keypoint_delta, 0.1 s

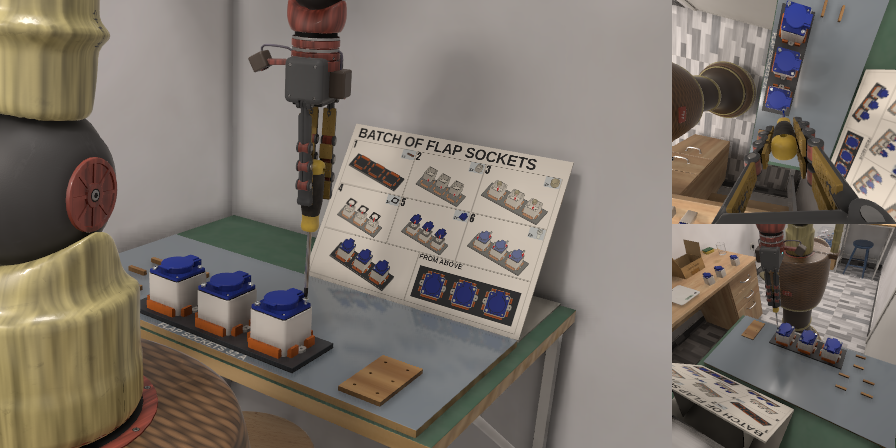R -21 300 1068, 0 100 0, 33 0 95, 31. Camera 559, 1 31 95, 100 -5 0

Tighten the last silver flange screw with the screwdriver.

R500500501523499507476499494
